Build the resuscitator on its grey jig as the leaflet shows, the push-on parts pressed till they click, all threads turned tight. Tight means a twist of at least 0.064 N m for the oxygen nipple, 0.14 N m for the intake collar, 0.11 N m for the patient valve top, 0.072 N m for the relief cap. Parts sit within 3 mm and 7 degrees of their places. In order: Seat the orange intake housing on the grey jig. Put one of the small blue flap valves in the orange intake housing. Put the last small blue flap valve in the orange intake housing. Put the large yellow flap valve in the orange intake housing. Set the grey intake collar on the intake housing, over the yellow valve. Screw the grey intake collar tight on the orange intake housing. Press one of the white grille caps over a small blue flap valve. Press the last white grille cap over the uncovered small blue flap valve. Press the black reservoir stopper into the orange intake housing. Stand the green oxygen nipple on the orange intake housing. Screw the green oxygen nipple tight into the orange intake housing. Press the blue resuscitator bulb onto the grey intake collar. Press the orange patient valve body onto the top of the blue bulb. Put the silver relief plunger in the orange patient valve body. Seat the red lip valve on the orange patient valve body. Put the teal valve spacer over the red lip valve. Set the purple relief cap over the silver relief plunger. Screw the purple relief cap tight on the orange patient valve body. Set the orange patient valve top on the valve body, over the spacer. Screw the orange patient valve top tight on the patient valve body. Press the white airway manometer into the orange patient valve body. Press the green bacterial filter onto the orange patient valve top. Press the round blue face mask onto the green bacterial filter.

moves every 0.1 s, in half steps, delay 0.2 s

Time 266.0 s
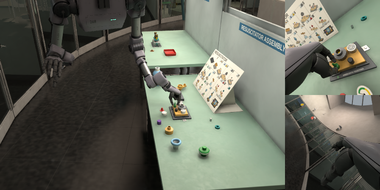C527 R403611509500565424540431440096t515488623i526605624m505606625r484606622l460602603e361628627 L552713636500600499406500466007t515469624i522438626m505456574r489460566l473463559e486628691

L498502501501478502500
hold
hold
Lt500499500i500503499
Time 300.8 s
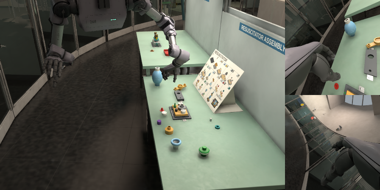C527 R403611509500566424540431440096t515488623i526605624m505606625r484606622l460602603e361628627 L545679664500600500576500435054t515488625i524419626m505419626r489460566l473463560e541594712

hold
hold
hold
B497501500
B490502500
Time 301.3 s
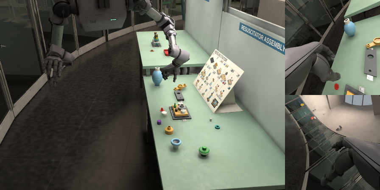C527 R403611509500566424540431440096t515488623i526605624m505606625r484606622l460602603e361628627 L545679664500600500576500435054t515488625i524419626m505419626r489460566l473463560e542593712

B480504500
B468506499
B459508499
B451509499
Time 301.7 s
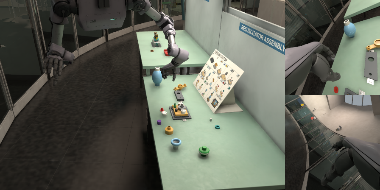C527 R401610515500565424540431440096t515488623i526605624m505606625r484606622l460602603e360628631 L544679669500600500576500435054t515488625i524419626m505419626r489460566l473463560e541593717

B444510500
B440511500
B437512499
B436512499
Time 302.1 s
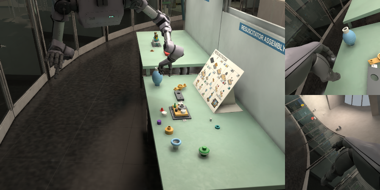C527 R396611538500566425540431440096t515488623i526605624m505606625r484606622l460602603e355628652 L538679692500600500576500435054t515488625i524419626m505419626r489460566l473463560e536593737

B436512499
B439511499
B444510499
B450509500
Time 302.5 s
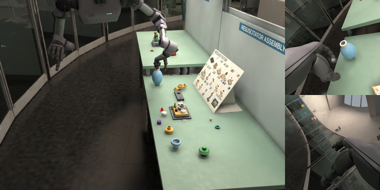C527 R389611566499566425540431440096t515488623i526605624m505606625r484606622l460602603e348628680 L532679720500600500575500434054t515488625i524419626m505419626r489460566l473463560e529593765

B457508500
B466506500
B477504499
B488503499
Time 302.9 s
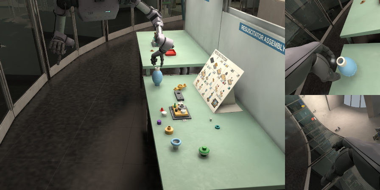C527 R383611587499566425540431440096t515488623i526605624m505606625r484606622l460602603e343628703 L527679741500600500575500434054t515488625i524419626m505419626r489460566l473463560e524593787

hold
hold
hold
hold
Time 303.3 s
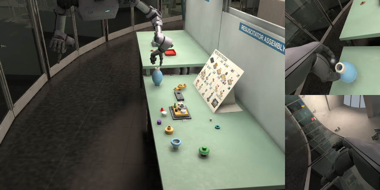C527 R382611592499565424540431440096t515488623i526605624m505606625r484606622l460602603e341628710 L526679745500600500575500434054t515488625i524419626m505419626r489460566l473463560e523593794

hold
hold
L498510501
L496518505500498500500
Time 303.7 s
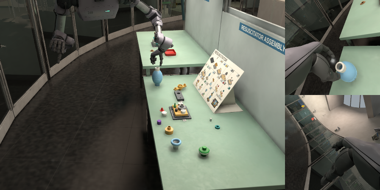C527 R382611591499566424540431440096t515488623i526605624m505606625r484606622l460602603e342628709 L526679745500600500575500434054t515488625i524419626m505419626r489460566l473463560e523593793

L495518503
L497514502
hold
hold
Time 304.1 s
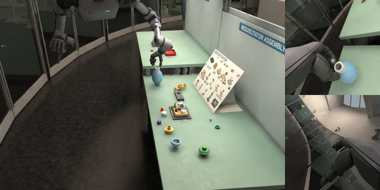C527 R382611591499566424540431440096t515488623i526605624m505606625r484606622l460602603e341628709 L525682745500600500576500435054t515488625i524419626m505419626r489460566l473463560e519597793

hold
hold
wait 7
L504514502t500494500i500503500m500504500
L508526505t500493500i500505500m500505500
